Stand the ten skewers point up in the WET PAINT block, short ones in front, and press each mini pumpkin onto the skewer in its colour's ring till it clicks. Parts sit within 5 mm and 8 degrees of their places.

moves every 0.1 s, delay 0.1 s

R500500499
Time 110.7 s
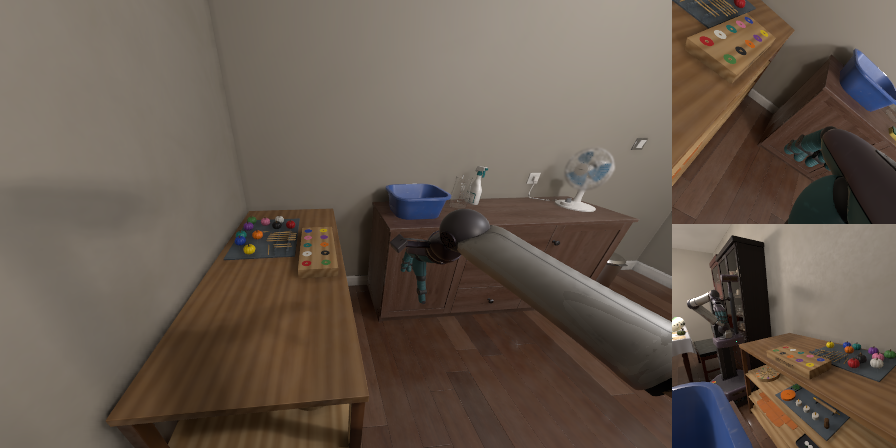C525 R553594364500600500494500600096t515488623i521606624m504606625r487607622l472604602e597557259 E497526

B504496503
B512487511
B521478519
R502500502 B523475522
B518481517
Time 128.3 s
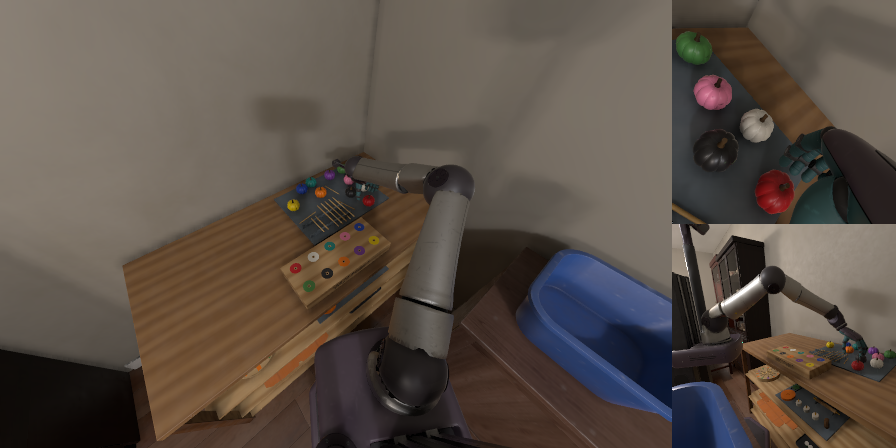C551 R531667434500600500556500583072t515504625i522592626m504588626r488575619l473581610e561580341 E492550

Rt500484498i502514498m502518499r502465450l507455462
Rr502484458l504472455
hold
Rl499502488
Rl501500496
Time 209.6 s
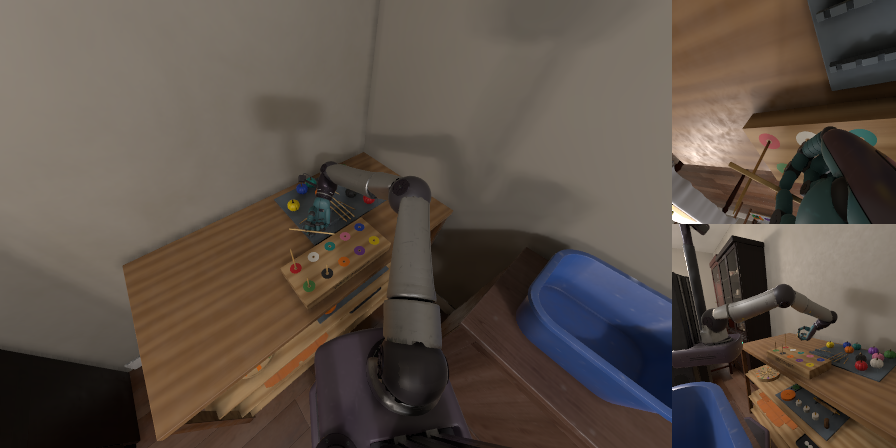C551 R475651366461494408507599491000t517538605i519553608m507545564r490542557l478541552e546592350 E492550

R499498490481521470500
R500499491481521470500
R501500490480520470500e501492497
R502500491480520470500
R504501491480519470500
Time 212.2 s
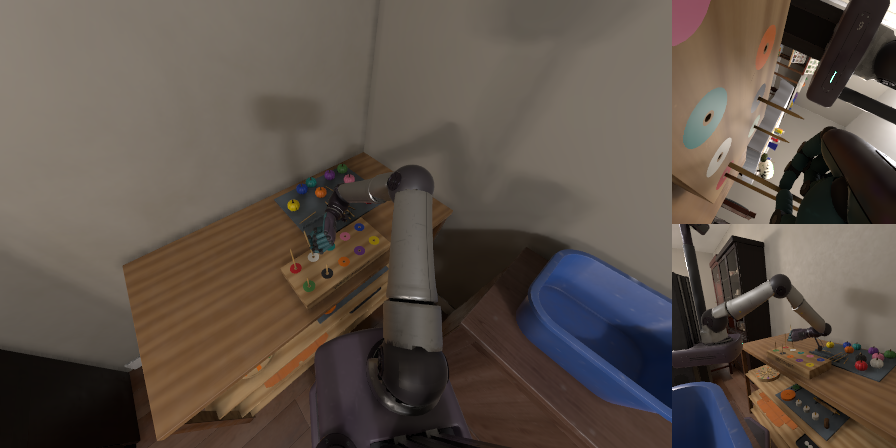C551 R477661358415532459543500410000t517538605i519553608m507545564r490542557l478541552e543584347 E492550

hold
R501501499
hold
hold
R501501498
R501503498
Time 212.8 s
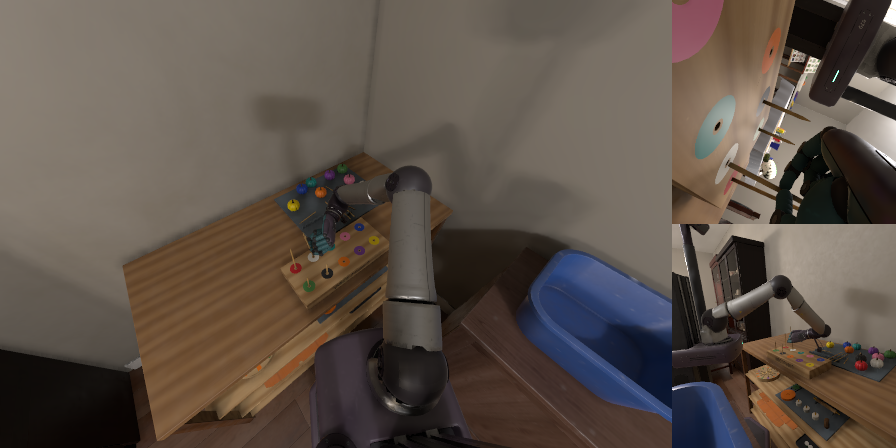C551 R477663357415533459543499410000t517538605i519553608m507545564r490542557l478541552e543584347 E492550

R501504498
R500503499
R500501500
hold
hold
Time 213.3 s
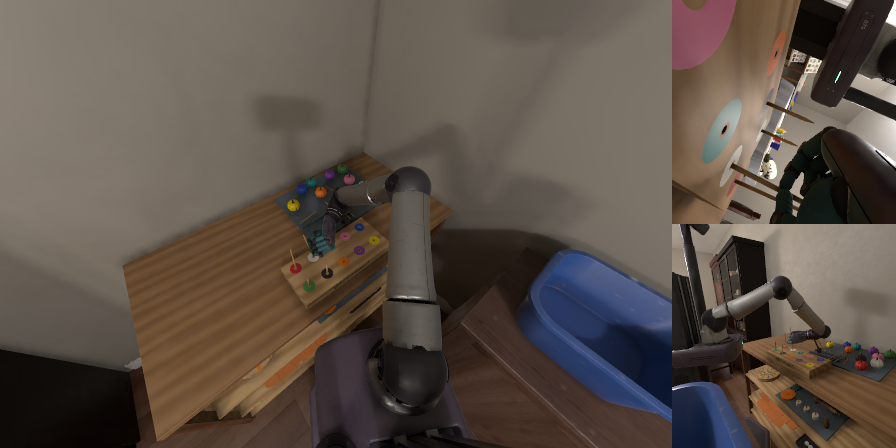C551 R477664357415533459543499410000t517538605i519553608m507545564r490542557l478541552e543585348 E492550

hold
R504502501500500499500
R507505502500500498500
R507510502502501495500
R505513501503501492500
R502514499505500490500
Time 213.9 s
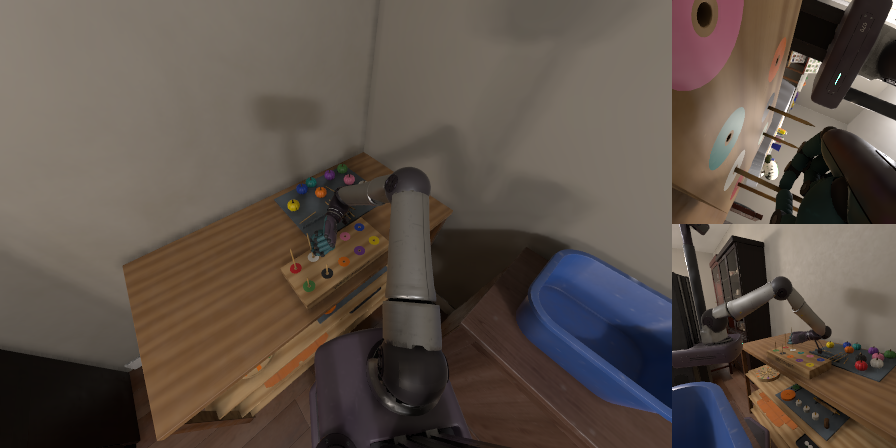C551 R479666358416536460543499410000t517538605i519553608m507545564r490542557l478541552e542586348 E492550

R501513499505500490500
R500511499504500491500
R500509500504500493500
hold
hold
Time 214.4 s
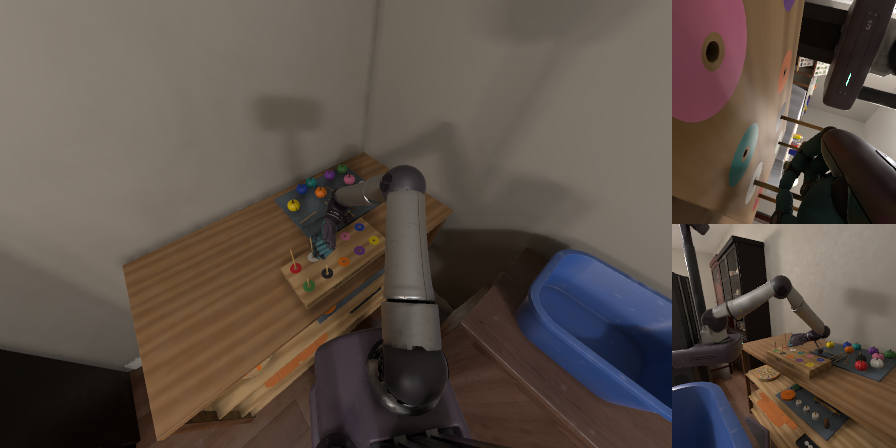C551 R479672358421548462542499409000t517538605i519553608m507545564r490542557l478541552e539584347 E492550

hold
hold
Rt501503499i500498499
Rt500501500i500499500
Rt500499500i500501500
Rt500496500i500503500
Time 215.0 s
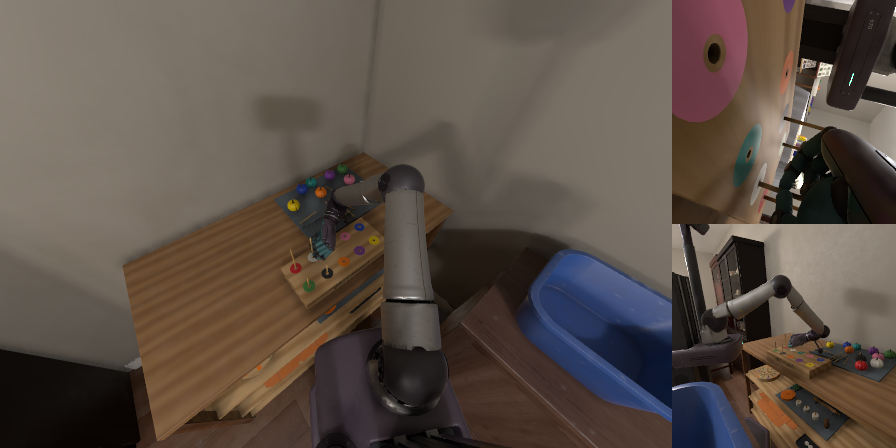C551 R479672358421549462543499410000t517538606i519553609m507545564r490542557l478541552e538584347 E492550

Rt500494500i499506499
Rt500494500i499509499m500499504r500499504l501498502
Rm500500506l501498505
Rt500498501m499500506l500499505
Ri500501500m499500505r500500502l500500503
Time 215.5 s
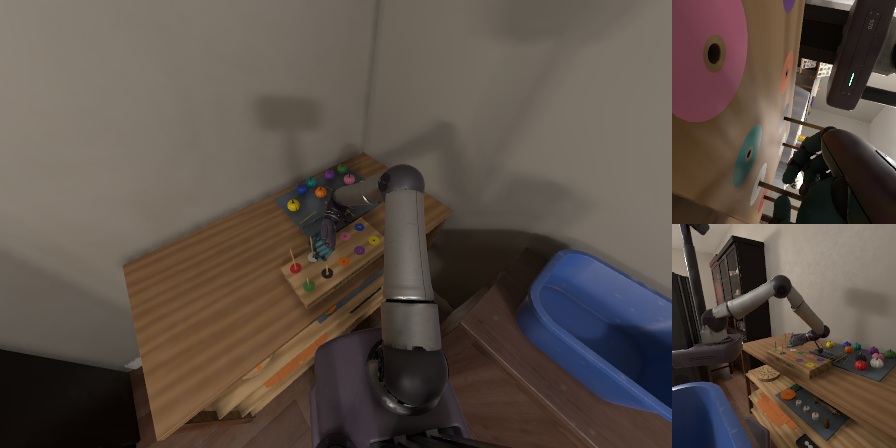C551 R479672358421549462543499410007t517532606i518562608m507544569r490541561l479539555e538584347 E492550

Rm500499504r500500502l500500502
Rr500500502
Rr500500502l501500502
Rr500500502
Rl500500502
Rr500500501l500500501
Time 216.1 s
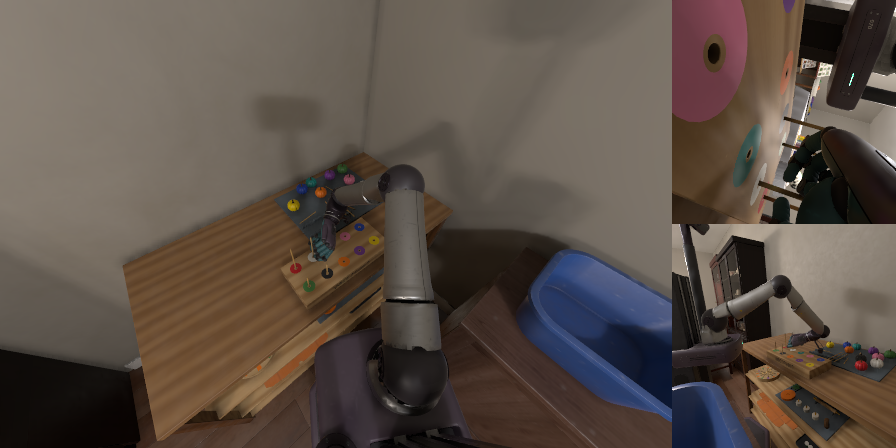C551 R479672358421549462543499410007t517531607i518563608m507543574r490541565l479539559e538584347 E492550

R502498501501499502500r500499501
R505495504503497504500
R507492508506495509500r500499501
R507490511509492514500
R505490514513489519500e512504501
R502490515516486523500
